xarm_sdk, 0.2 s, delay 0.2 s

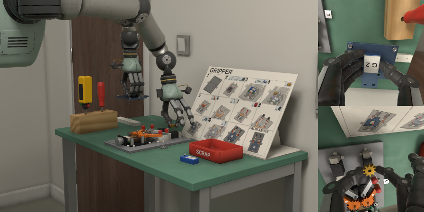R 647 -114 68, -2 -21 -98, -6 -98 21, 22, tips 0 -24 145, 23 79 145, 0 16 146, -23 79 144. L 658 169 152, -1 0 -100, 5 100 0, 29, tips 0 25 145, 23 -21 147, 0 -22 146, -23 -22 147. Base. Camera -473 -1365 414, 63 76 -17, 77 -64 0
right.set_servo_cartesian([647.2, -114.4, 67.7, 167.8, 0.4, -3.5])
right.set_gripper_position(148)
right.move_thumb(0.0, -23.7, 144.7)
right.move_index(23.0, 78.6, 144.5)
right.move_middle(0.0, 15.9, 146.3)
right.move_ring(-23.0, 78.6, 144.5)
left.set_servo_cartesian([658.1, 169.2, 152.2, -179.9, -0.4, 177.2])
left.set_gripper_position(194)
left.move_thumb(0.0, 24.9, 144.8)
left.move_index(23.0, -21.3, 146.7)
left.move_middle(0.0, -21.6, 146.5)
left.move_ring(-23.0, -21.6, 146.5)
base.move(0.0, 0.0, 0.0)

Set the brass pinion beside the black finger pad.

right.set_servo_cartesian([645.3, -116.5, 51.4, 170.4, 0.4, -3.6])
right.set_gripper_position(48)
right.move_thumb(0.0, -16.1, 142.8)
right.move_index(23.0, 78.5, 144.6)
right.move_middle(0.0, 4.0, 142.2)
right.move_ring(-23.0, 78.5, 144.6)
left.set_servo_cartesian([658.2, 168.6, 152.8, -179.9, -0.4, 177.3])
left.set_gripper_position(94)
left.move_thumb(0.0, 8.4, 138.7)
left.move_index(23.0, -11.9, 143.4)
left.move_middle(0.0, -13.4, 144.1)
left.move_ring(-23.0, -13.4, 144.1)
base.move(-0.1, 0.0, 0.0)
